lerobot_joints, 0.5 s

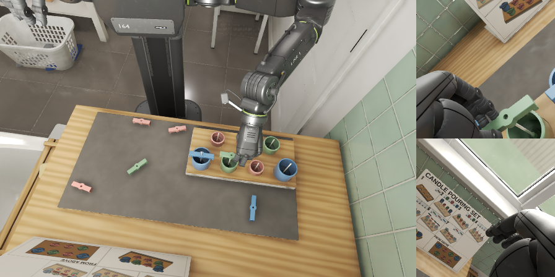R joints 162 5 -125 72 123 -81 62, 492 -25 508, 10 -6 -99, 97 -23 11, 81, tips 13 -10 103, 18 89 104, 3 90 105, -11 90 102, -24 88 86. L joints 114 65 -121 109 71 -48 44, 548 287 116, 0 0 -100, -99 15 0, 9, tips 13 -29 105, 21 -50 106, 5 -51 105, -9 -36 48, -18 -35 44. Torso joints 705. Base. Camera 822 157 713, -48 7 -87, 3 100 6
{"right_j1.pos": 161.6, "right_j2.pos": 4.9, "right_j3.pos": -125.5, "right_j4.pos": 71.5, "right_j5.pos": 122.9, "right_j6.pos": -81.2, "right_j7.pos": 61.6, "right_grip.pos": 100, "right_thumb_x.pos": 12.6, "right_thumb_y.pos": -10.3, "right_thumb_z.pos": 103.3, "right_index_x.pos": 17.7, "right_index_y.pos": 89.0, "right_index_z.pos": 104.3, "right_middle_x.pos": 3.3, "right_middle_y.pos": 89.5, "right_middle_z.pos": 105.3, "right_ring_x.pos": -10.5, "right_ring_y.pos": 89.9, "right_ring_z.pos": 102.2, "right_little_x.pos": -23.7, "right_little_y.pos": 87.9, "right_little_z.pos": 85.7, "left_j1.pos": 113.7, "left_j2.pos": 64.9, "left_j3.pos": -121.3, "left_j4.pos": 109.1, "left_j5.pos": 70.7, "left_j6.pos": -48.1, "left_j7.pos": 44.4, "left_grip.pos": 11, "left_thumb_x.pos": 12.9, "left_thumb_y.pos": -28.6, "left_thumb_z.pos": 105.0, "left_index_x.pos": 20.7, "left_index_y.pos": -49.5, "left_index_z.pos": 105.8, "left_middle_x.pos": 5.5, "left_middle_y.pos": -50.6, "left_middle_z.pos": 105.1, "left_ring_x.pos": -8.8, "left_ring_y.pos": -35.7, "left_ring_z.pos": 48.0, "left_little_x.pos": -18.2, "left_little_y.pos": -34.9, "left_little_z.pos": 43.7, "t1.pos": 704.9, "forward.pos": 0.0, "left.pos": 0.0, "turn_left.pos": 0.0}

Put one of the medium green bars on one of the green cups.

{"right_j1.pos": 161.6, "right_j2.pos": 4.9, "right_j3.pos": -125.5, "right_j4.pos": 71.5, "right_j5.pos": 122.9, "right_j6.pos": -81.2, "right_j7.pos": 61.6, "right_grip.pos": 100, "right_thumb_x.pos": 12.5, "right_thumb_y.pos": -10.3, "right_thumb_z.pos": 103.3, "right_index_x.pos": 17.8, "right_index_y.pos": 89.0, "right_index_z.pos": 104.3, "right_middle_x.pos": 3.3, "right_middle_y.pos": 89.5, "right_middle_z.pos": 105.3, "right_ring_x.pos": -10.6, "right_ring_y.pos": 89.9, "right_ring_z.pos": 102.2, "right_little_x.pos": -23.7, "right_little_y.pos": 87.8, "right_little_z.pos": 85.8, "left_j1.pos": 110.4, "left_j2.pos": 64.5, "left_j3.pos": -121.9, "left_j4.pos": 109.4, "left_j5.pos": 65.2, "left_j6.pos": -46.9, "left_j7.pos": 50.5, "left_grip.pos": 0, "left_thumb_x.pos": 14.8, "left_thumb_y.pos": -38.3, "left_thumb_z.pos": 102.0, "left_index_x.pos": 19.3, "left_index_y.pos": -43.2, "left_index_z.pos": 104.2, "left_middle_x.pos": 5.0, "left_middle_y.pos": -47.0, "left_middle_z.pos": 104.1, "left_ring_x.pos": -9.0, "left_ring_y.pos": -35.8, "left_ring_z.pos": 47.7, "left_little_x.pos": -17.8, "left_little_y.pos": -34.1, "left_little_z.pos": 44.3, "t1.pos": 704.9, "forward.pos": 0.0, "left.pos": 0.2, "turn_left.pos": 0.0}
